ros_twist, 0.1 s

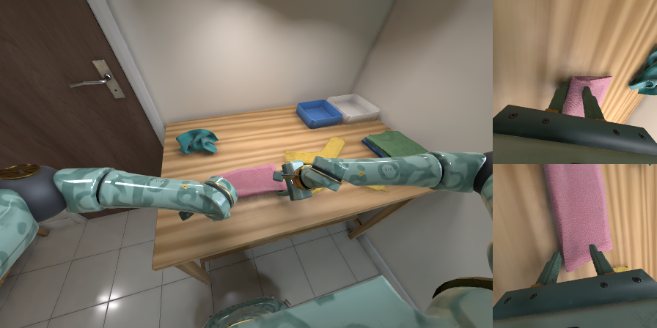R 462 -212 31, 49 23 -84, 86 0 50, 54. L 463 -1 23, 50 -1 -87, 87 1 50, 30. Base. Head -14 49. Camera 176 -19 510, 64 -16 -75, -25 -97 0

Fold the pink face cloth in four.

right_twist: {linear: {x: -0.020, y: -0.004, z: 0.066}, angular: {x: 0.02, y: 0.30, z: 0.01}}
right_gripper: {position: 0.056}
left_twist: {linear: {x: -0.019, y: 0.007, z: 0.063}, angular: {x: -0.02, y: 0.30, z: 0.00}}
left_gripper: {position: 0.030}
cmd_vel: {linear: {x: 0.000, y: 0.000}, angular: {z: 0.00}}
head: {pan: 0.00, tilt: 0.00}
